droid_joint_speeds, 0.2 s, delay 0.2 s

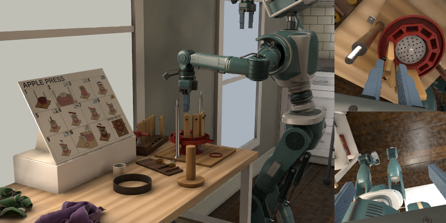R joints 156 38 -110 102 -37 104 -120, 313 -161 523, 0 0 -100, 0 -100 0, 110. L joints 106 106 -102 109 -93 95 22, 287 537 212, 0 1 -100, 33 -95 -1, 21. Torso joints 420. Base. Camera -605 2162 601, 51 -84 -21, -86 -52 0

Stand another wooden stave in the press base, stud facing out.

[0.01, 0.00, 0.00, 0.01, 0.00, 0.00, 0.00, 0.00, -0.18, -0.60, -0.10, -0.52, 0.10, -0.30, 1.16, 0.78, 0.000, 0.000, 0.000, 0.00]
